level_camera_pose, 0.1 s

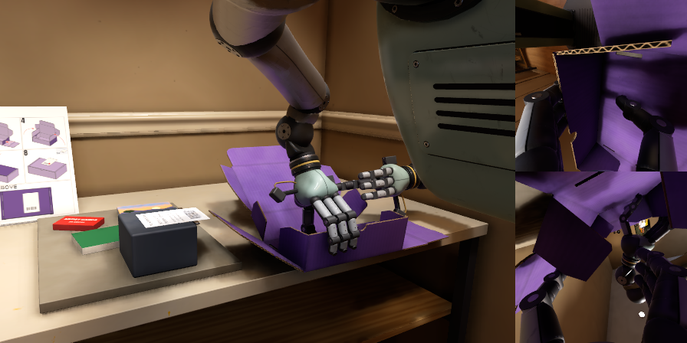R 222 218 903, -93 8 -35, 32 -26 -91, 104, tips 0 -62 145, 23 60 147, 0 60 147, -23 60 147. L 143 289 714, 29 88 -38, -40 47 79, 49, tips 0 31 142, 23 -36 146, 0 -36 146, -23 -36 146. Base. Camera 321, 0 20 98, 100 -2 0
R556555476407508465532474409104t500500500i500500500m500500500r500500500 L536572429529588462460547579049t500500500i500500500m500500500r500500500 B500500500

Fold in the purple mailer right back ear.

R555557476407506464533468411104i500501500 L536574427530587460461549578054t500507502i500501500m500501500r500501500 B500500499
